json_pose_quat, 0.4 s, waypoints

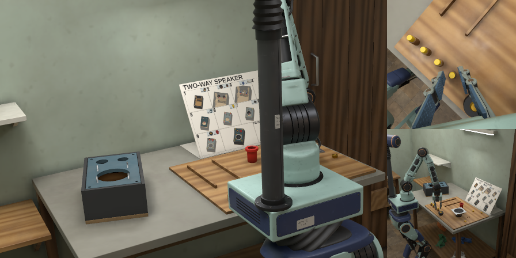R 317 -110 60, 20 28 -94, 83 -56 0, 36. Base. Camera -1165 812 796, 87 -39 -31, -43 -90 -7
{"arm": {"position": [0.317, -0.110, 0.060], "rotation": [0.080, -0.871, -0.459, -0.155], "gripper": 0.036}, "base": [0.000, 0.000, 0.000]}

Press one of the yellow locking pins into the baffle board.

{"arm": {"position": [0.316, -0.109, 0.060], "gripper": 0.001}}
